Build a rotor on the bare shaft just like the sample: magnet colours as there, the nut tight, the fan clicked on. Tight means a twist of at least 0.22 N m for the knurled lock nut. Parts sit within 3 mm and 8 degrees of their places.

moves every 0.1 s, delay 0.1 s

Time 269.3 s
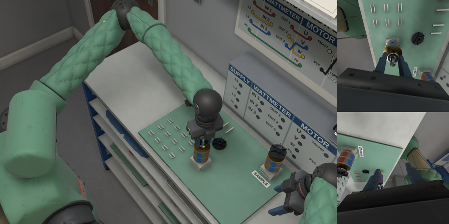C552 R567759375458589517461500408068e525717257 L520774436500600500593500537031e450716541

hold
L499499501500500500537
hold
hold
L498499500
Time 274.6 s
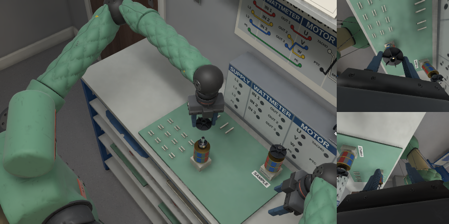C552 R567759375458589517461500408068e525717257 L520758444500600500600500510055e444712545

L498502499499500500500
L498502501
hold
L499500500
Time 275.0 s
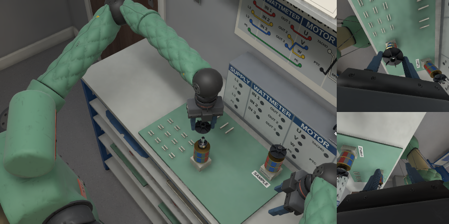C552 R567759375458589517461500408068e525717257 L519759443500600500600500510055e444713545

hold
hold
hold
hold
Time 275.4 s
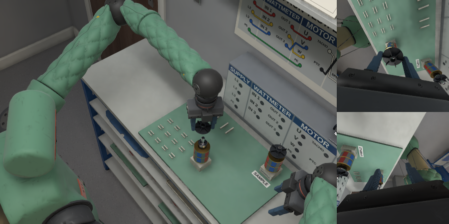C552 R567759375458589517461500408068e525717257 L519760443500600500600500510055e444713545

L499502492
L499505484
L500508483501501500500
L500508488
L499507494
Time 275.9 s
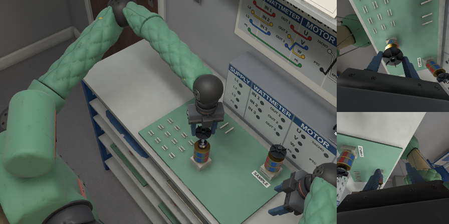C552 R567759375458589517462500408068e525717257 L520762437500600500600500509055e449713541

L498505499
L498504501
L498504501
hold
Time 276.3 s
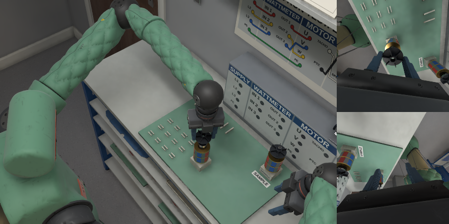C552 R567759375458589517461500408068e525717257 L520765437500600500600500509055e449714541

hold
hold
hold
L499504500
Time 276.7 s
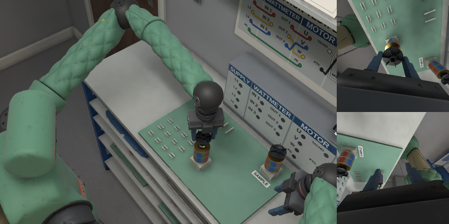C552 R567759375458589517461500408068e525717257 L520766437500600500600500509055e449715541

L498509500
L498511500
L499509500
L499507500
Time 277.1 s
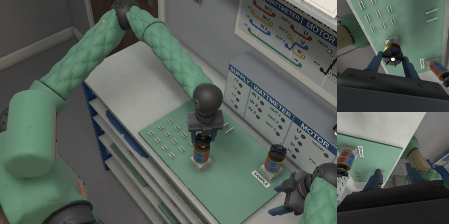C552 R567759375458589517461500408068e525717257 L520770436500600500600500509055e450717542

L499504500
L498503501
L498503501
L498503500
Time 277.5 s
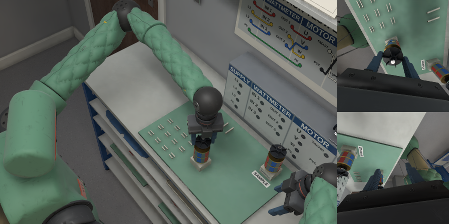C552 R567759375458589517461500408068e525717257 L520772437500600500600500509055e450718542

L499505500
L499506500
L499508500
L498510500
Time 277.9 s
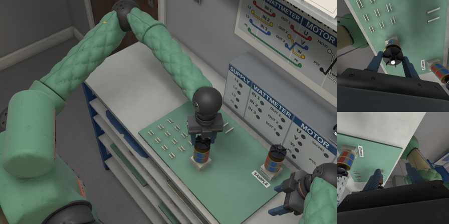C552 R567759375458589517462500408068e525717257 L520772436500600500600500509055e451718542

L498511501e503506500
hold
hold
hold
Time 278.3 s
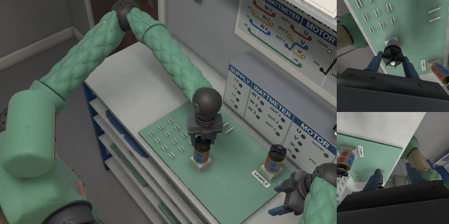C552 R567759375458589517461500408068e525717257 L520773437500600500600500509055e450718542

L499504500
L499501500
L498499500
L498498500
L498497500
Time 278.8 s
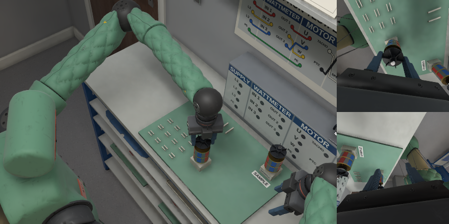C552 R567760375458589517461500408068e525717257 L520773436500600500600500509055e450718542

hold
hold
L498497500500500500513
hold
hold
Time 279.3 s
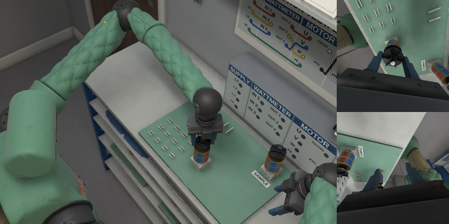C552 R567759375458589517461500408068e525717257 L520773436500600500600500509065e450718542

hold
L499498501
L499490501
L498479502
L493468506
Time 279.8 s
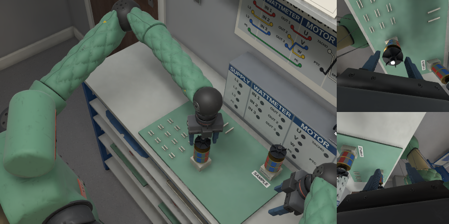C552 R567759375458589517461500408068e525717257 L520770437500600500600500509068e450716542

L487463514
L478464526e474489516
L471468536e464493524
L465472544e457498528
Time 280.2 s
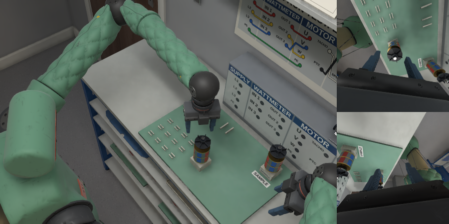C552 R567759375458589517462500408068e525717257 L514756444500600500600500509068e438710549

L464478545e456503528
L464480545500500500500e455505527
L466481542e457505524
L474482530e469502515
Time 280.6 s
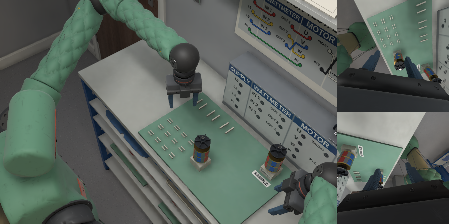C552 R567759375458589517461500408068e525717257 L499747463501600500600499509068e418711560

L483482520
L492489508
hold
hold
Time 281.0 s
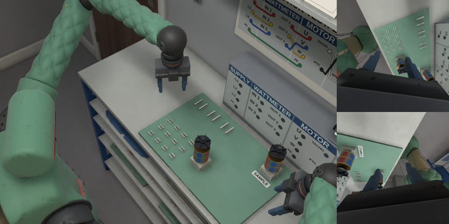C552 R567759375458589517461500408068e525717257 L494741470500600500600500509068e411710563

hold
hold
hold
hold
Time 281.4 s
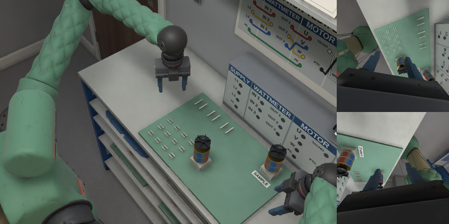C552 R567759375458589517462500408068e525717257 L494742470500600500600500509068e411710563

L498499500
hold
hold
hold
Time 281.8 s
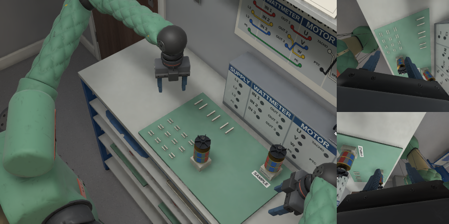C552 R567759375458589517461500408068e525717257 L494742470500600500600500509068e411710563

hold
hold
hold
hold
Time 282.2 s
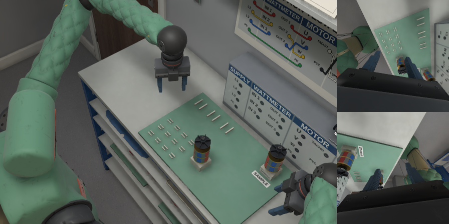C552 R567759375458589517461500408068e525717257 L494742470500600500600500509068e411710563

done
